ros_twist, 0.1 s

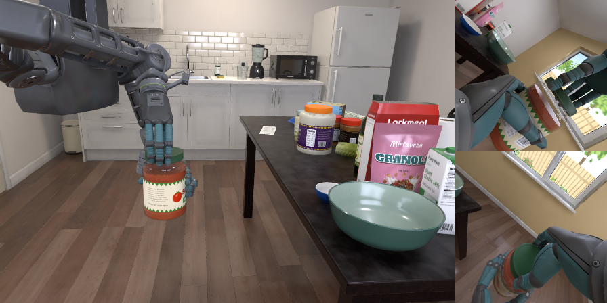R 460 -294 202, 1 -1 -100, 50 -87 1, 77, tips 25 2 124, 19 94 125, 2 93 125, -13 86 122. L 460 -292 131, 16 -98 6, -99 -16 1, 93, tips 14 8 124, 19 -100 125, 3 -99 126, -14 -99 122. Base. Camera 768 -914 423, -24 92 -30, 97 26 2

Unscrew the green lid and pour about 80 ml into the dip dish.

right_twist: {linear: {x: -0.003, y: 0.007, z: -0.001}, angular: {x: -0.01, y: 0.02, z: 1.71}}
right_gripper: {position: 0.062}
right_thumb: {thumb_x: -0.014, thumb_y: 0.002, thumb_z: -0.001}
right_index: {index_x: 0.000, index_y: 0.000, index_z: 0.000}
right_middle: {middle_x: 0.000, middle_y: 0.000, middle_z: 0.000}
right_ring: {ring_x: -0.002, ring_y: 0.026, ring_z: 0.000}
left_twist: {linear: {x: 0.003, y: 0.000, z: 0.002}, angular: {x: -0.02, y: -0.03, z: -0.21}}
left_gripper: {position: 0.078}
left_thumb: {thumb_x: 0.000, thumb_y: 0.000, thumb_z: 0.000}
left_index: {index_x: 0.000, index_y: 0.000, index_z: 0.000}
left_middle: {middle_x: 0.000, middle_y: 0.000, middle_z: 0.000}
left_ring: {ring_x: 0.000, ring_y: 0.000, ring_z: 0.000}
cmd_vel: {linear: {x: 0.000, y: 0.000}, angular: {z: 0.00}}
